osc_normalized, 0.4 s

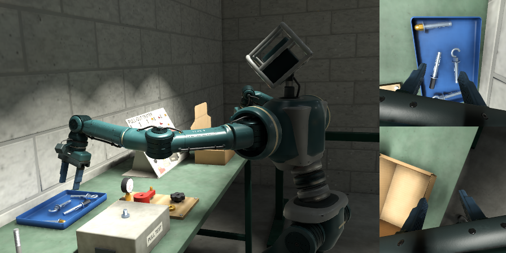R 465 -342 151, 29 -19 -94, -56 -83 -1, 60. L 519 637 117, 17 21 -96, 97 13 20, 61. Base. Camera -587 1217 509, 67 -72 -18, -74 -67 -4

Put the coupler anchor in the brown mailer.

[0.000, 0.000, 0.000, 0.000, 0.000, 0.000, -0.09, 0.015, -0.033, -0.087, 0.000, 0.000, 0.000, 0.19, 0.000, 0.000, 0.000]
